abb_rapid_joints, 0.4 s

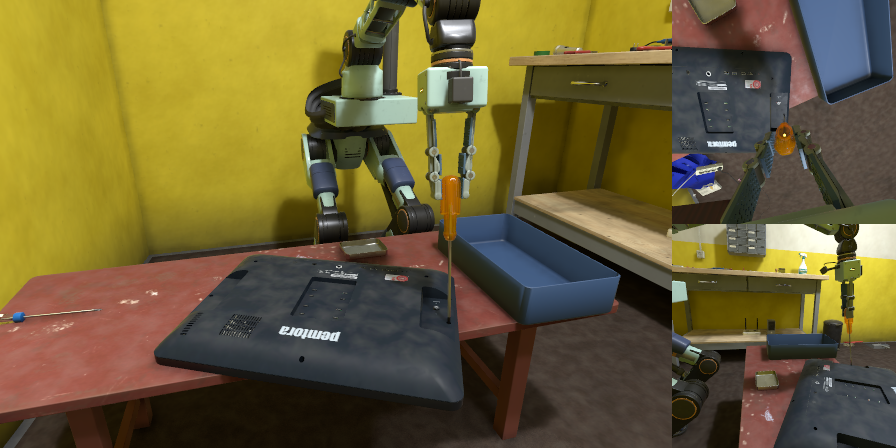R joints 2 65 -11 46 12 61 -1, 752 -75 259, 16 -1 -99, 17 99 1, 32. Torso joints 123. Camera 1342 -416 443, -91 22 -36, 24 97 -1
MoveAbsJ [1.8,64.8,-11.1,45.6,11.7,60.9,-0.8], vmax, fine, tool0;
g_MoveTo 31.6;
Set_torso [122.8];

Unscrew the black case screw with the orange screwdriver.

MoveAbsJ [6.1,66.1,-2.0,42.4,1.9,62.6,-50.3], vmax, fine, tool0;
g_MoveTo 0.0;
